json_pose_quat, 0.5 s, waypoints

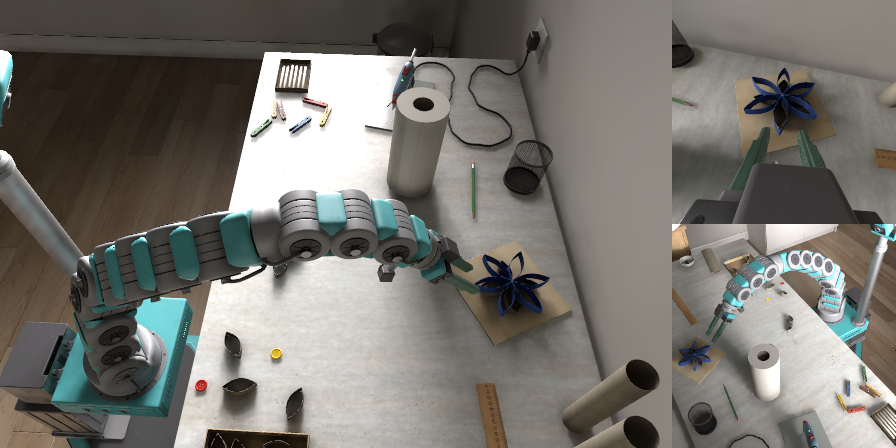R 794 77 101, 69 9 -71, 14 -99 0, 37. Camera 568 -392 895, -3 59 -81, 100 5 0
{"arm": {"position": [0.794, 0.077, 0.101], "rotation": [0.024, -0.923, -0.064, -0.378], "gripper": 0.037}}

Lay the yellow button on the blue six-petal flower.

{"arm": {"position": [0.618, 0.011, 0.103], "rotation": [0.023, -0.915, -0.048, -0.400]}}
